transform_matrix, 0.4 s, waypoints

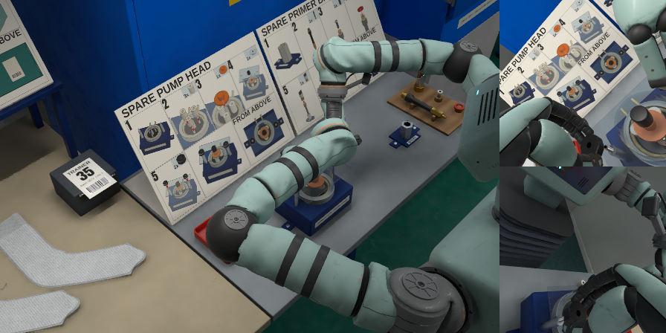R 478 -72 152, 0 0 -100, -65 76 0, 19, tips 13 23 104, 20 54 105, 5 56 106. L 478 60 153, 0 0 -100, -100 -6 0, 20, tips 12 -23 104, 20 -56 106, 6 -55 105. Base. Camera -151 780 1160, 51 -48 -71, -70 -71 -3
right matrix: -0.756 -0.654 0.001 0.478 -0.654 0.756 -0.003 -0.072 0.001 -0.003 -1.000 0.152; gripper: 0.019; thumb: 0.013 0.023 0.104; index: 0.020 0.054 0.105; middle: 0.005 0.056 0.106
left matrix: 0.056 -0.998 0.004 0.478 -0.998 -0.056 -0.003 0.060 0.003 -0.003 -1.000 0.153; gripper: 0.020; thumb: 0.012 -0.023 0.104; index: 0.020 -0.056 0.106; middle: 0.006 -0.055 0.105
base: 0.000 0.000 0.000

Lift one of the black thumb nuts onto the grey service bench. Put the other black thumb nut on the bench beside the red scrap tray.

right matrix: -0.898 -0.439 0.000 0.483 -0.439 0.898 -0.002 -0.116 0.001 -0.002 -1.000 0.126; gripper: 0.004; thumb: 0.013 0.040 0.099; index: 0.019 0.047 0.103; middle: 0.005 0.047 0.103
left matrix: -0.125 -0.992 0.003 0.472 -0.992 0.125 -0.004 0.103 0.004 -0.003 -1.000 0.109; gripper: 0.005; thumb: 0.014 -0.036 0.101; index: 0.019 -0.049 0.104; middle: 0.005 -0.051 0.103
